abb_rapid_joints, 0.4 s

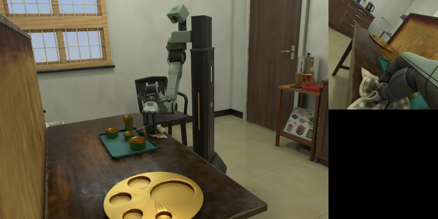R joints -95 31 96 11 -72 -11, -42 711 745, -10 30 -95, -29 90 32, 0, tips 19 45 149, 30 60 150, 8 61 149, -14 52 68. Torso joints 364. Base. Camera -608 1824 1185, 40 -88 -25, -92 -40 -5
MoveAbsJ [-94.8,31.1,95.6,11.3,-72.2,-11.1], vmax, fine, tool0;
g_MoveTo 0.0;
Set_thumb [19.1,44.7,149.3];
Set_index [29.7,59.7,150.1];
Set_middle [8.4,61.4,149.1];
Set_ring [-14.1,51.9,67.6];
Set_torso [363.6];
Set_base [0.0,0.0,0.0];

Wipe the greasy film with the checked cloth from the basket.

MoveAbsJ [-91.1,27.2,102.5,14.1,-76.4,-13.2], vmax, fine, tool0;
Set_thumb [23.9,83.2,131.7];
Set_index [25.4,41.1,141.8];
Set_middle [6.2,45.5,140.1];
Set_ring [-14.1,52.0,67.6];
Set_base [-0.2,0.0,0.0];
